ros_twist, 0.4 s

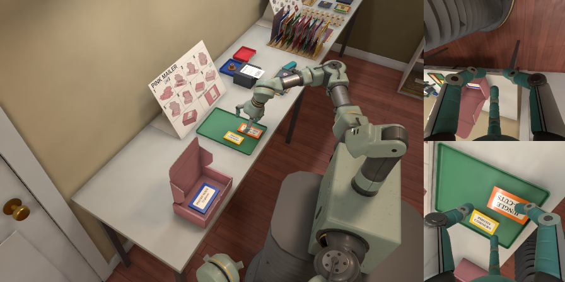R 455 -434 81, 27 -8 -96, -92 27 -29, 82, tips 0 -49 146, 42 24 147, -43 25 146. L 317 264 175, 6 -37 -93, -16 91 -38, 35, tips 0 26 147, 23 -13 147, -22 -13 146. Base. Camera 228 570 1105, 24 -62 -75, -93 -36 0

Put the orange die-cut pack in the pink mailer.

right_twist: {linear: {x: 0.007, y: -0.034, z: -0.005}, angular: {x: 0.02, y: -0.01, z: 0.22}}
right_gripper: {position: 0.083}
right_thumb: {thumb_x: 0.000, thumb_y: 0.000, thumb_z: 0.000}
right_index: {index_x: 0.000, index_y: 0.000, index_z: 0.000}
right_middle: {middle_x: 0.000, middle_y: 0.000, middle_z: 0.000}
left_twist: {linear: {x: 0.000, y: -0.001, z: 0.000}, angular: {x: 0.00, y: 0.00, z: 0.00}}
left_gripper: {position: 0.036}
left_thumb: {thumb_x: 0.000, thumb_y: 0.000, thumb_z: 0.000}
left_index: {index_x: 0.000, index_y: 0.000, index_z: 0.000}
left_middle: {middle_x: 0.000, middle_y: 0.000, middle_z: 0.000}
cmd_vel: {linear: {x: 0.000, y: 0.000}, angular: {z: 0.000}}
